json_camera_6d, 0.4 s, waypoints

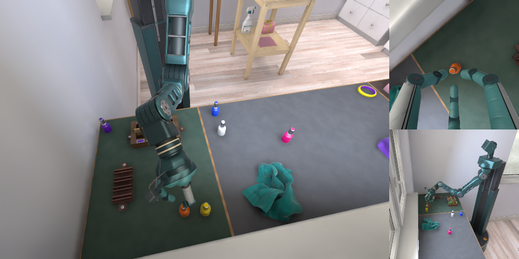R -38 186 501, 7 82 56, -56 -43 70, 32, tips 0 -25 152, 21 12 152, -21 12 152. Base. Camera 622, -1 -59 -80
{"arm": {"position": [-0.038, 0.186, 0.501], "rotation": [-0.823, 0.368, -0.433, -0.564, -0.433, 0.703], "gripper": 0.032, "thumb": [0.000, -0.025, 0.152], "index": [0.021, 0.012, 0.152], "middle": [-0.021, 0.012, 0.152]}, "base": [0.000, 0.000, 0.000]}

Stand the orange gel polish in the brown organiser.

{"arm": {"position": [-0.034, 0.197, 0.493], "rotation": [-0.821, 0.367, -0.437, -0.566, -0.422, 0.708], "gripper": 0.032, "thumb": [0.000, -0.025, 0.152], "index": [0.021, 0.012, 0.152], "middle": [-0.021, 0.012, 0.152]}, "base": [0.000, 0.000, 0.000]}
